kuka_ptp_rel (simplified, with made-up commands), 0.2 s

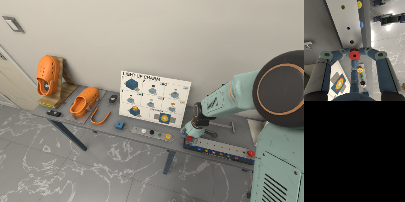R joints -14 29 118 -2 26 -123, 398 106 62, -1 1 -100, -75 66 1, 25, tips 0 -20 146, 18 10 146, -18 11 146. Torso joints 283. Base. Camera 48 230 730, 63 17 -76, 26 -97 0

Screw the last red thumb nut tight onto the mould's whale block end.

PTP_REL {A1 -0.16, A2 -0.14, A3 0.36, A4 -0.47, A5 -0.54, A6 25.95}
GRIP(9.8)
SET_thumb({thumb_x 0.0, thumb_y 2.0, thumb_z -1.4})
SET_index({index_x -2.1, index_y -0.8, index_z -1.5})
SET_middle({middle_x 2.8, middle_y -1.9, middle_z -1.4})
